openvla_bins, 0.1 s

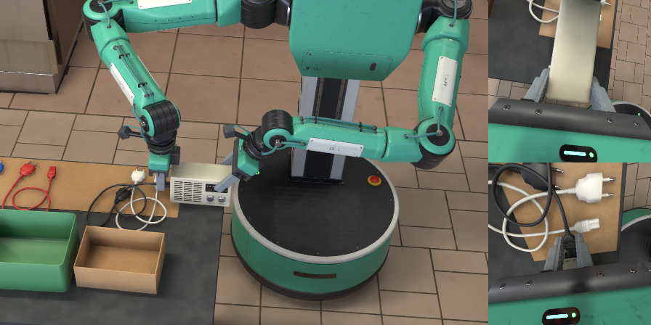R -206 48 1805, -7 72 69, 4 -69 72, 19. L -56 36 1773, -63 54 56, 4 -69 72, 60. Camera 1336, 5 -72 -69

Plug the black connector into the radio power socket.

129 128 128 128 128 128 0 128 128 128 128 128 128 115
